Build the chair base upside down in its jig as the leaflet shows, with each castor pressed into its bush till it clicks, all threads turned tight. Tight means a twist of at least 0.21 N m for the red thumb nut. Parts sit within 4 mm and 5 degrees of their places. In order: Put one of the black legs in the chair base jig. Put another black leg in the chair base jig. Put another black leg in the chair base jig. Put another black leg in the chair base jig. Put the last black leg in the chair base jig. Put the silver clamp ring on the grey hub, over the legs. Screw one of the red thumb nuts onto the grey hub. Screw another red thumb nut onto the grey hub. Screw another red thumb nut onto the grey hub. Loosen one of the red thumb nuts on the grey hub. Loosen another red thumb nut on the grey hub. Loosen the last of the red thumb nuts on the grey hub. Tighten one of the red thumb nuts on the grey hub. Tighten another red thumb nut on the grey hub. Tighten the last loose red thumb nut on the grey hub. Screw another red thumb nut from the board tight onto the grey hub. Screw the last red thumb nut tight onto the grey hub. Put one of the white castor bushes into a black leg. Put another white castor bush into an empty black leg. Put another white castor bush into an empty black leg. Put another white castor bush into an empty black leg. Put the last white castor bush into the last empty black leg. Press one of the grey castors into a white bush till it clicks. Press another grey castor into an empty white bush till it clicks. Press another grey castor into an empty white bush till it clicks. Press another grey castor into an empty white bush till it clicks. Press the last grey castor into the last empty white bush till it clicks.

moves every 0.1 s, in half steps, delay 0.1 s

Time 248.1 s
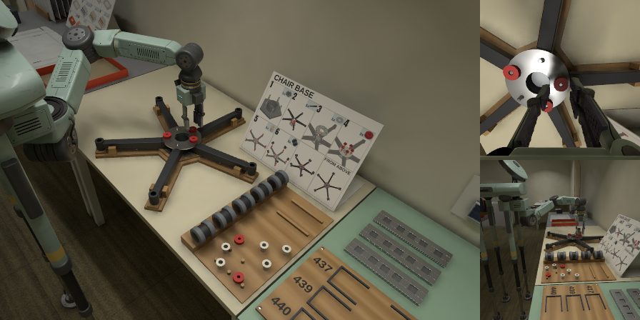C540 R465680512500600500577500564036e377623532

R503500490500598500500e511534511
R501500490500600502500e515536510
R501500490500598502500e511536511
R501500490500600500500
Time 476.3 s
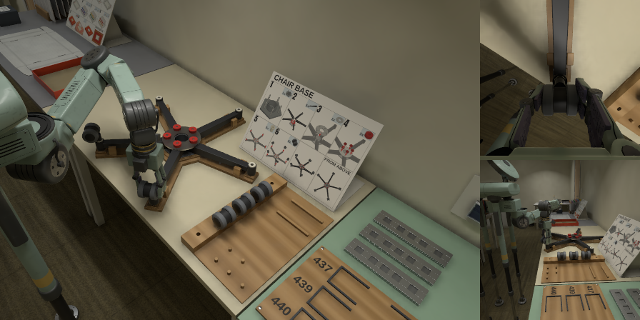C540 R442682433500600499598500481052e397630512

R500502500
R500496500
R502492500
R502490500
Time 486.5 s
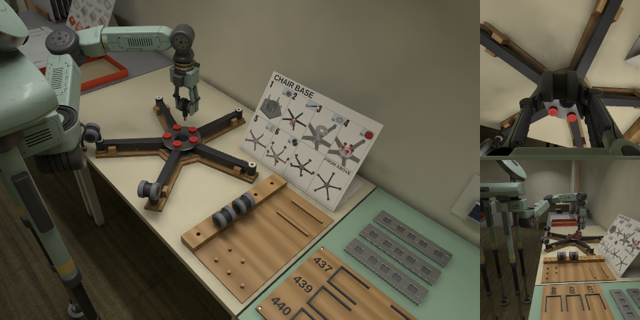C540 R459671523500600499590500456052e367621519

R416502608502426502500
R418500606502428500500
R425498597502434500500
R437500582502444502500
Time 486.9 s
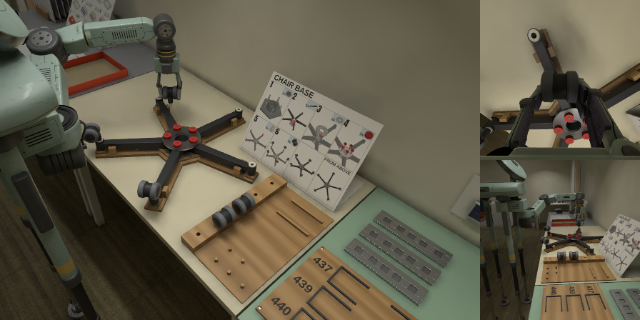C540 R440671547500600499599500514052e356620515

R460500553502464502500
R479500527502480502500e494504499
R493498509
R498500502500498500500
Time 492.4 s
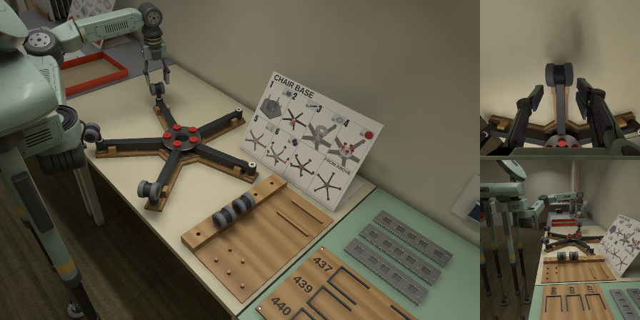C540 R427670567500600500593500538058e354621515

R561500396498558500500
R564500388498564500500
R567500386498568500500
R567500386498566500500
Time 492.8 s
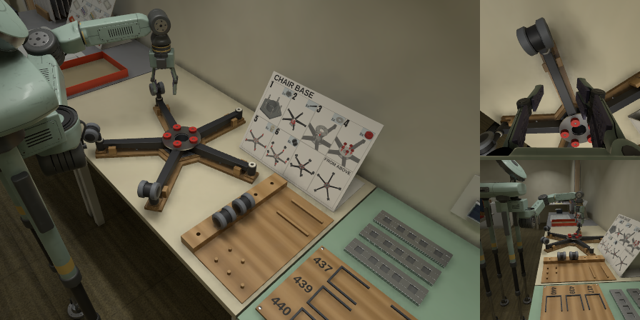C540 R438669547500600500600500500058e355620515

R566502388498564500500e538510518
R567502384498566500500
R567504386496568500500
R567504386496566500500
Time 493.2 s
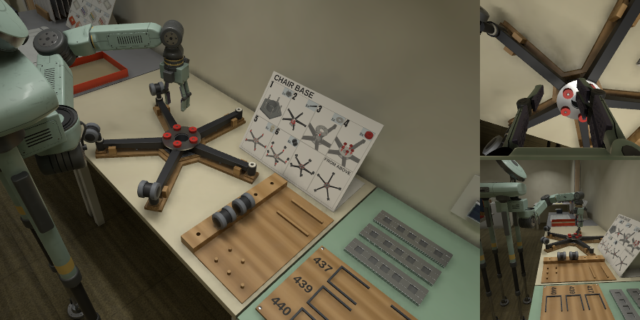C540 R452669524499600500589501455058e363621518

R568506388498566500500
R566508388498564500500
R565510386498566500500
R566512388498564500500
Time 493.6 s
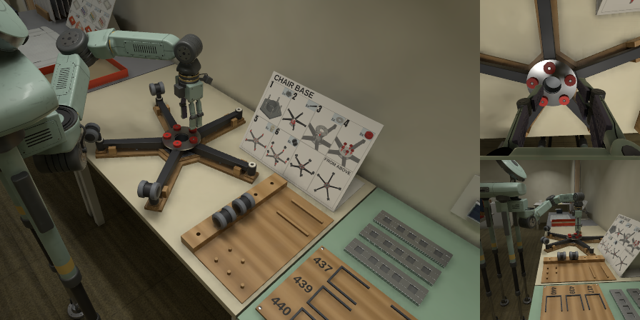C540 R466671500498600499558501419058e380621521

R569512385498566500500
R569514385498566500500
R568512388498566500500
R566512388500564500500e617516470
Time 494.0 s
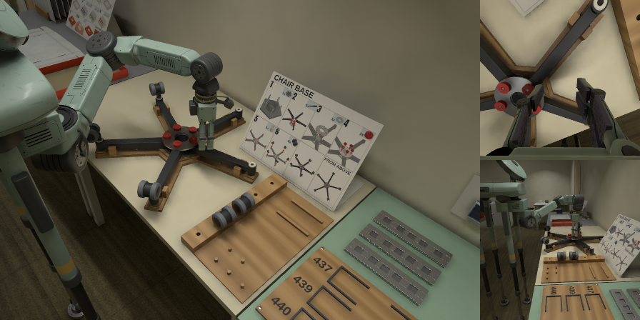C540 R480673477496600500515501401058e403622520

R567512386500566500500
R567512386498566500500
R566508388498566500500
R564506390500564498500
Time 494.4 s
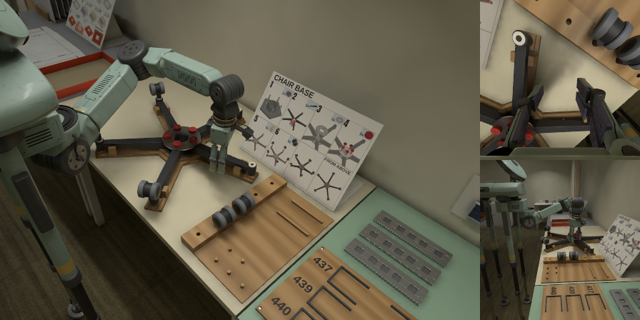C540 R493676454496600502468500405058e428625511

R559504401500558498500
R549502420500546498500
R532502448500530498500
R517500472500516498500
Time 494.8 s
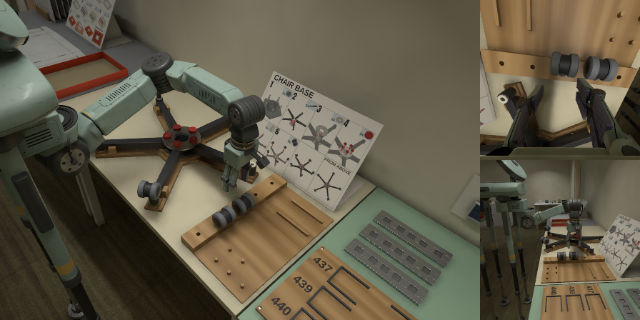C540 R505677433496600503433500426058e447627497

R507500491
R502500500498502500500
hold
hold
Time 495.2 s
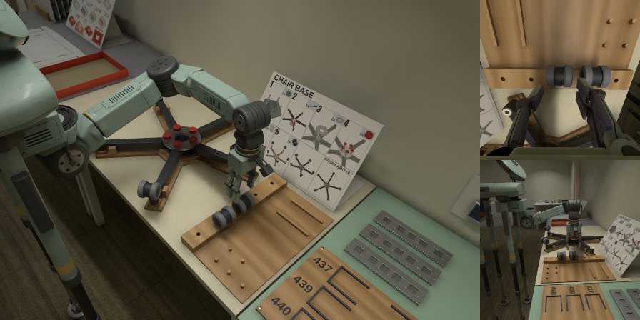C540 R507677429497600503427500431058e450627494

hold
R502504502
R502512502
R500530502
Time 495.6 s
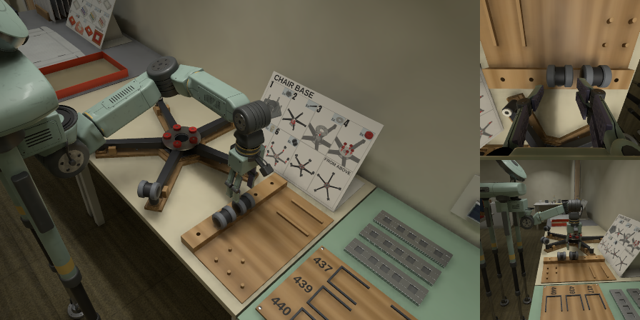C540 R508677430497600503427500431058e450627494

R500544502
R500552500
R500550500
R500536500
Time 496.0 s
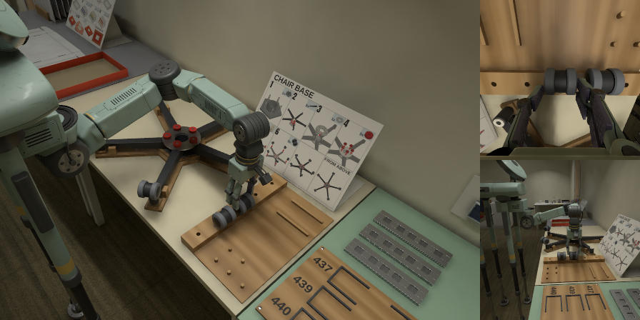C540 R508685430497600503427500431058e450631495

R500520500
hold
hold
hold
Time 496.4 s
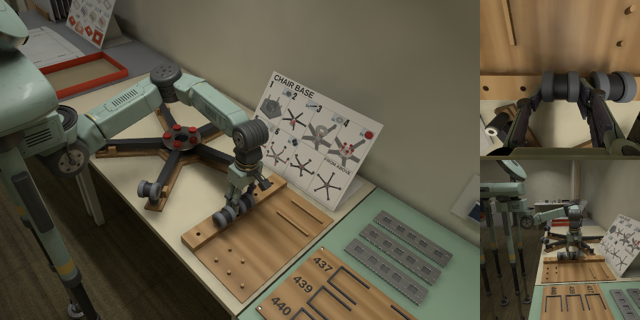C540 R508690430497600503427500431058e450634496

R500500500500500498460
R500500500500500500460
R500500500500500500460
R500500500500500500490
R500500500500500500490
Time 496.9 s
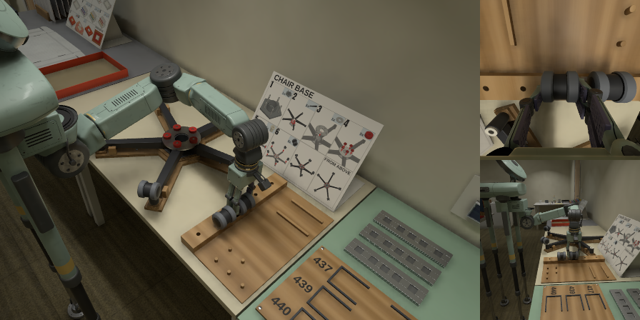C540 R508690430497600503427500431053e450633496

R500500502500500500490
hold
hold
hold
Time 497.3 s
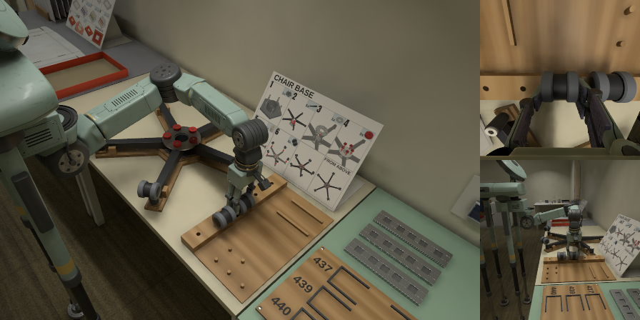C540 R508690430497600503427500431052e450634496

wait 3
R500490500502500500500
R500478500
R500450504
R501428512500498500500
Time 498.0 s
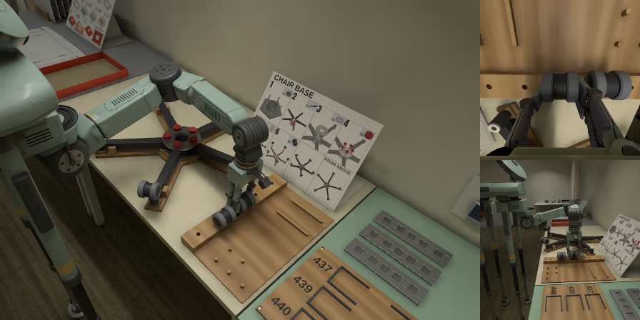C540 R508687430497600503427500431052e450633496

R502420534500494498500
R503430558500488498500
R504454590498482498500
R505478612498478498500
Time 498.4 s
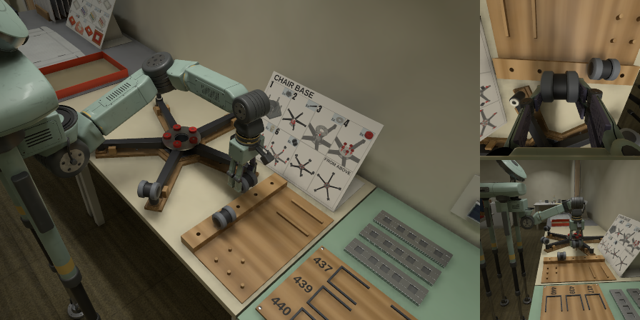C540 R508672438498600502432501427052e446626498

R506496622498476498500
R508498620500474498500
R507500612500476498500
R505500592500482498500
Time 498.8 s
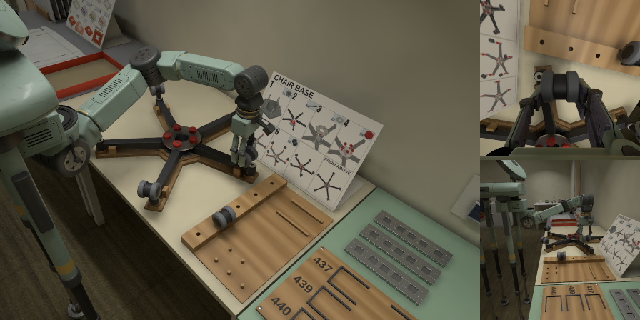C540 R509671463499600501445500416052e435626507

R503500560500488498500e478512519
R501500530
R501500510
hold
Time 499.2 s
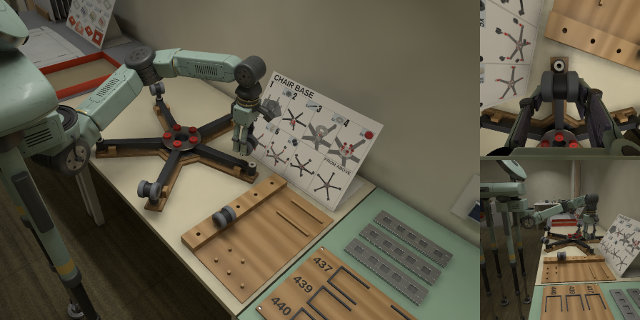C540 R510671474500600500452500413052e430628511

hold
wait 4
R509500495
R519500490
R536500482
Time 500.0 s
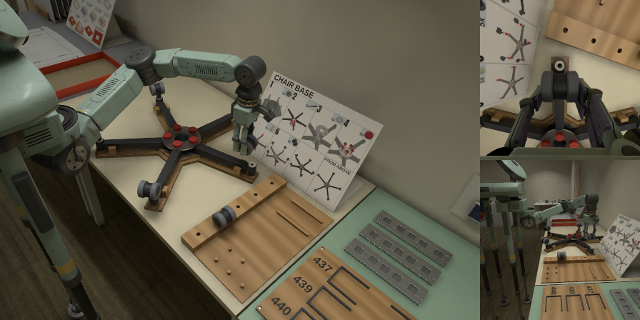C540 R510671474500600500451500413052e430628511

R546500477
R538508480
R521518488
R508530497
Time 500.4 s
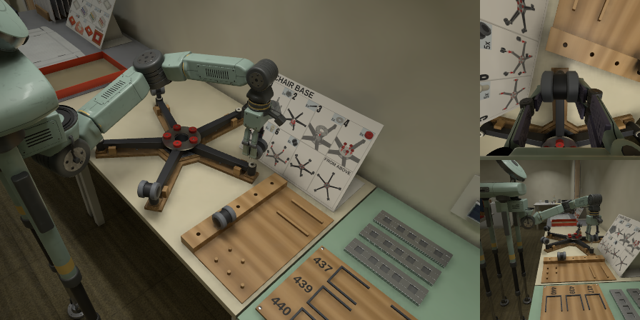C540 R518672470499600500451500413052e438628506

R502534500500500500500
R500530500
R500518500
hold
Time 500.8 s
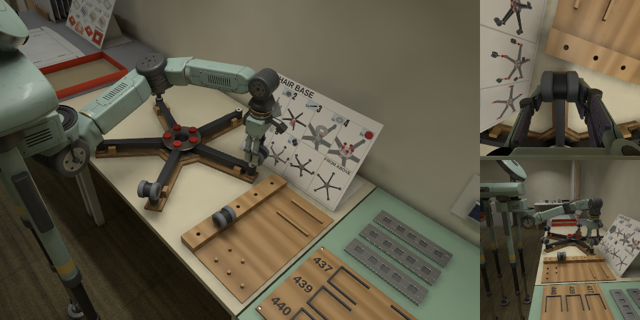C540 R519678469499600500451500413052e438631506

hold
hold
R500504500
R500510500
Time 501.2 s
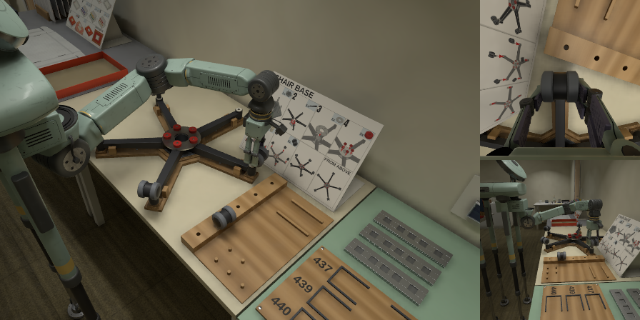C540 R519679469500600500451500413052e438632507

R500518500
R500522500
R500524500
R500528500
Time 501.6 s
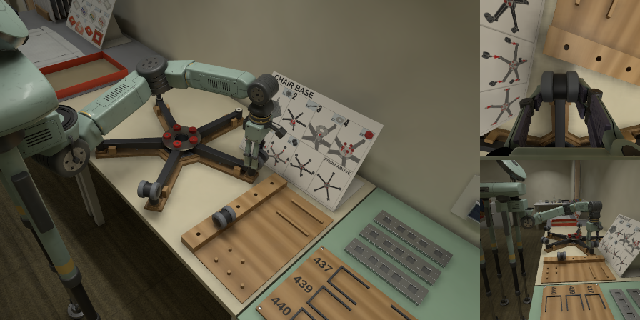C540 R519682469500600500451500413052e438633507

R500532500
R500536502
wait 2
R500530502
R500524502
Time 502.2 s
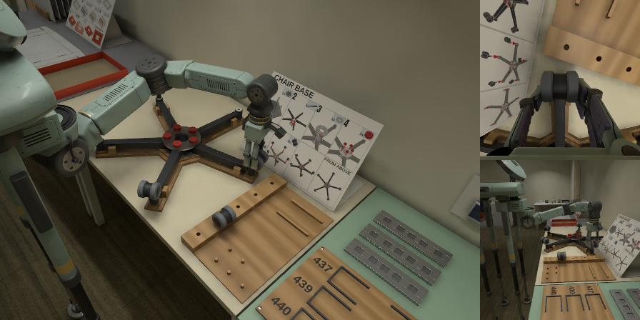C540 R519682469500600500451500413052e438634507

R500514502
R500504500
R500498500
R500494500
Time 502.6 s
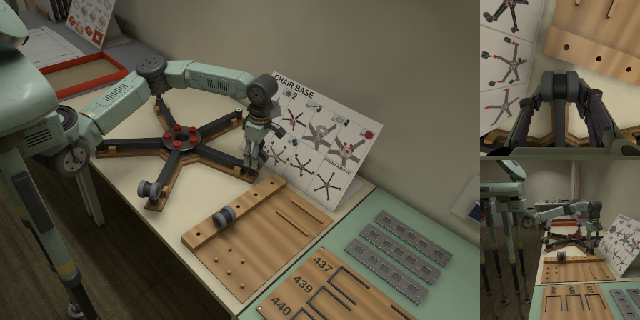C540 R519682469500600500451500413052e438633507

hold
hold
R500494502500500502510
R500494502500500502509
hold
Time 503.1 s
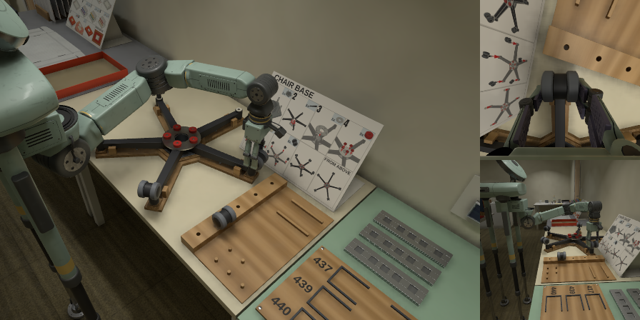C540 R519681469500600500451500413056e438633507

hold
hold
hold
R500490498
R500476500
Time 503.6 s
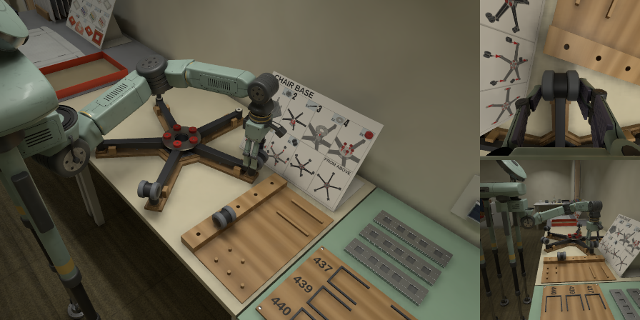C540 R519681469499600500451500413061e438633507

R500454500
R500442498500502500500
R497450494500510500500
R495476489500522500500
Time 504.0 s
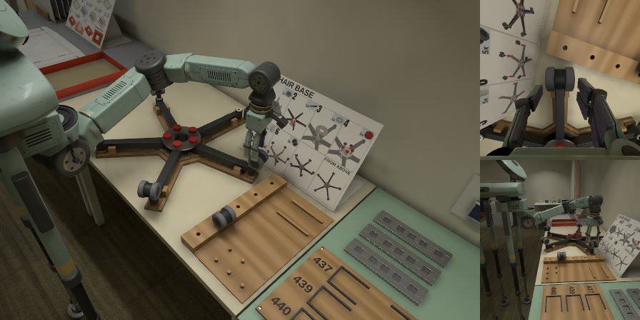C540 R519671469500600500450500413061e438629505

R489492477500544500500
R484498464500566500500
R479500454500584498500
R476500450498594498500
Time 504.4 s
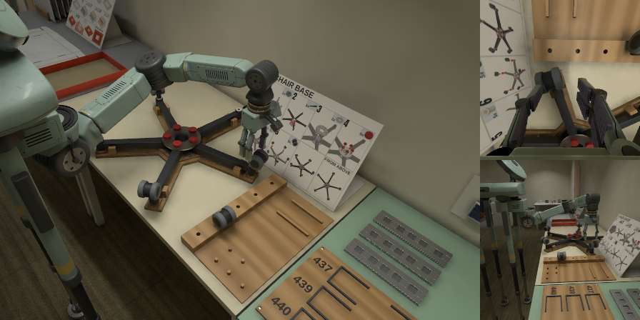C540 R517669465500600500428500431061e439628505

R474500449498598500500e506504497
R474502447498600502500e503492494
R474504447500600500500
R474506447498600500500
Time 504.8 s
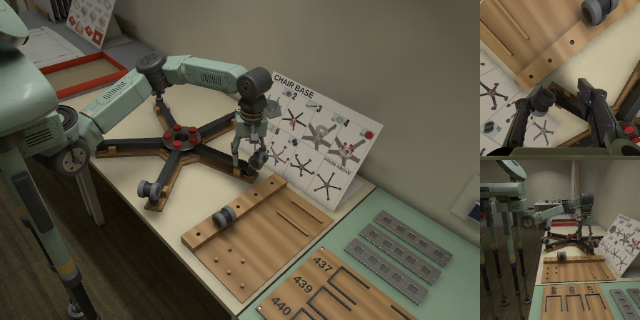C540 R512669454500600499400500492061e439629505

R476506446498600502500e513508492
R476508448498600502500e511494489
R474510447498602502500e515502488
R474514449498598502500e521516488
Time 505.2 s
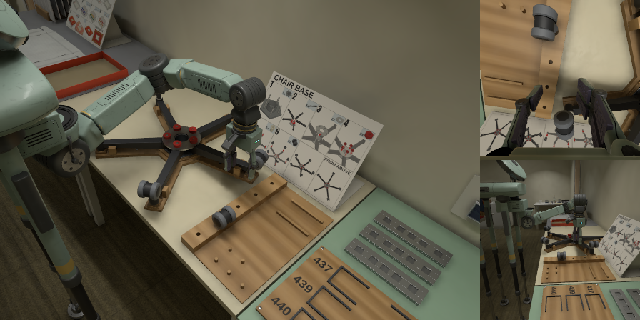C540 R506671442499600499425500567061e442629503

R474516447498600502500e517502486
R476514446500600502500e516494482
R474512447500602502500e524506479
R474514449500598502500e526512479
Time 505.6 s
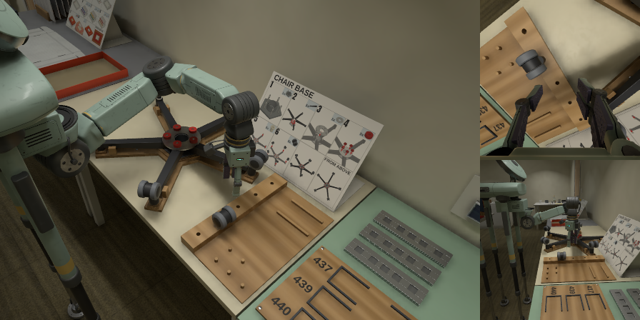C540 R501674431497600500487499599061e445630500

R476512448500598502500e518494480
R476510450500594502500e518492478
R479506458500584502500e520504480
R484504468500564502500e518512484
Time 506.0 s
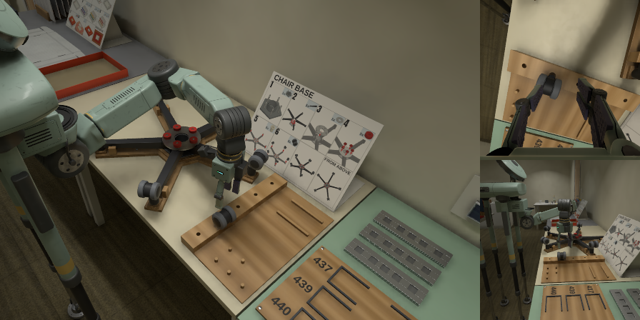C540 R495676421497600503553499585061e450630495

R490502481500538502500
R495502489500520500500
hold
R500500498498502500500
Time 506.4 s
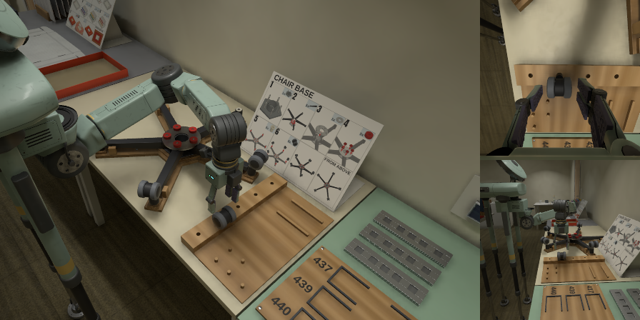C540 R494677417497600504573499568061e453632493

hold
hold
hold
R500506498
R500514498
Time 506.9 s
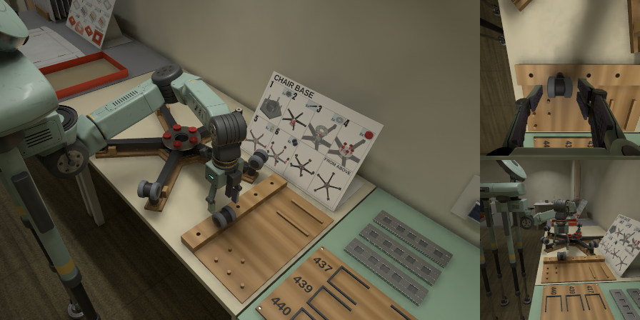C540 R494677417497600503573500568061e453632493

R500530498
R500542500
R500552500
R500550500
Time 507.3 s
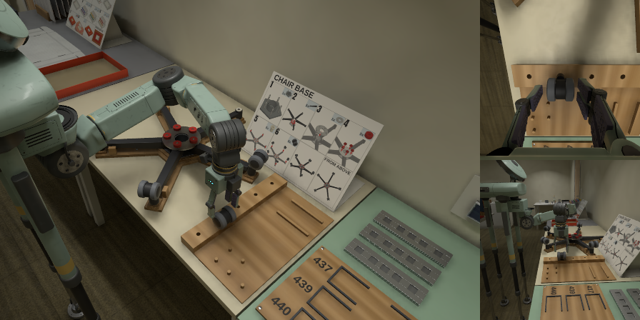C540 R494682416497600503573500568061e453635493

R500536500
R500520500
R500508500
hold
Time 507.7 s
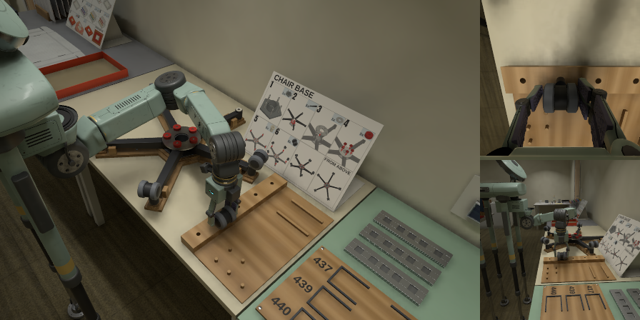C540 R494690416497600503573500568061e454639494

hold
R500500500500500500460
R500500500500500500460
R500500500500500500460
R500500500500500500460
